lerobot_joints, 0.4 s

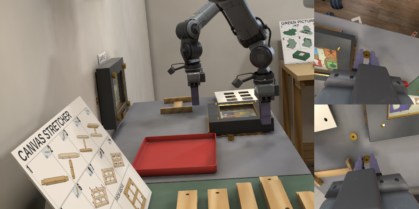R joints 78 43 -110 86 -61 -7 -49, 483 -292 942, 0 0 -100, -3 100 0, 21. L joints 85 6 -130 118 -54 -22 18, 253 55 943, 0 0 -100, -4 100 0, 21. Torso joints 593. Base. Camera 433 1526 1349, 11 -97 -22, -99 -9 -10
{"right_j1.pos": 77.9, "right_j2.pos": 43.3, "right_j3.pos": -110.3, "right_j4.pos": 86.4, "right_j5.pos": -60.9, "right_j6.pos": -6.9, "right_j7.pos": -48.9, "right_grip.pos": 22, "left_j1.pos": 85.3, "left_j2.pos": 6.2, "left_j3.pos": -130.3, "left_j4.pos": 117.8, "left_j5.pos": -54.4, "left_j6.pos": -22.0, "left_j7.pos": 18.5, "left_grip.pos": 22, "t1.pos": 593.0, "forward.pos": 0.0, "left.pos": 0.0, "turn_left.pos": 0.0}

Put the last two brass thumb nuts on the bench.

{"right_j1.pos": 73.3, "right_j2.pos": 40.0, "right_j3.pos": -111.5, "right_j4.pos": 79.9, "right_j5.pos": -56.3, "right_j6.pos": -7.4, "right_j7.pos": -49.8, "right_grip.pos": 0, "left_j1.pos": 75.4, "left_j2.pos": 9.6, "left_j3.pos": -127.8, "left_j4.pos": 110.5, "left_j5.pos": -55.9, "left_j6.pos": -26.9, "left_j7.pos": 7.7, "left_grip.pos": 0, "t1.pos": 593.0, "forward.pos": -0.1, "left.pos": -0.1, "turn_left.pos": 0.0}
